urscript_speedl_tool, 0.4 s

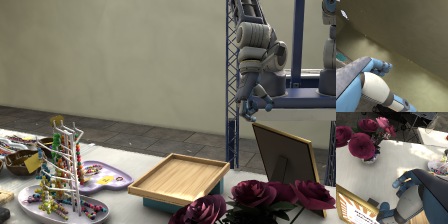R 228 310 980, 48 85 -21, -81 35 -47, 24, tips 13 14 90, 13 64 91, 5 37 62, -9 34 55. L 390 2 1095, -89 -15 -43, -46 34 82, 81, tips 13 10 103, 18 -89 104, 3 -89 105, -11 -90 102. Camera 583, -1 28 96, 100 4 0

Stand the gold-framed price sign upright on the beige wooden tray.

speedl(in_tool([0.018, -0.015, 0.018, 0.05, 0.00, -0.06]), a=5) # right
rq_move(180) # right
set_thumb([0.000, 0.000, 0.000]) # right
set_index([0.000, 0.000, 0.000]) # right
set_middle([0.000, 0.000, 0.000]) # right
set_ring([0.000, 0.000, 0.000]) # right
speedl(in_tool([0.000, 0.000, 0.000, 0.00, 0.00, 0.00]), a=5) # left
rq_move(0) # left
set_thumb([0.000, 0.000, 0.000]) # left
set_index([0.000, 0.000, 0.000]) # left
set_middle([0.000, 0.000, 0.000]) # left
set_ring([0.000, 0.000, 0.000]) # left
